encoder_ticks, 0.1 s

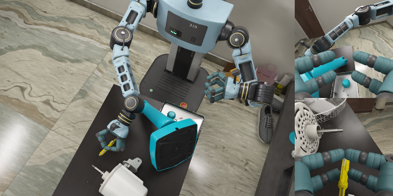R joints 92 1 -102 47 -143 54 -11, 775 -48 65, 88 -13 -45, -14 -99 0, 0, tips 19 -6 109, 19 8 108, -19 13 108, -19 -13 109. L joints 35 38 13 114 -64 92 -133, 416 191 250, 16 -96 -22, -96 -10 -28, 23, tips 19 20 109, 19 -20 109, -19 -20 109, -19 20 109. Torso joints 449. Camera 1023 210 1157, -44 -17 -88, -46 89 5
3092,2061,888,2583,419,2662,1927,0,19,-6,109,19,8,108,-19,13,108,-19,-13,109,2451,2484,2196,3344,1314,3093,530,23,19,20,109,19,-20,109,-19,-20,109,-19,20,109,449

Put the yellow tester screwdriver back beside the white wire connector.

3058,1991,889,2443,427,2617,1902,0,19,-4,107,19,5,107,-19,11,107,-19,-10,107,2451,2483,2197,3344,1314,3093,530,23,19,20,109,19,-20,109,-19,-20,109,-19,20,109,449
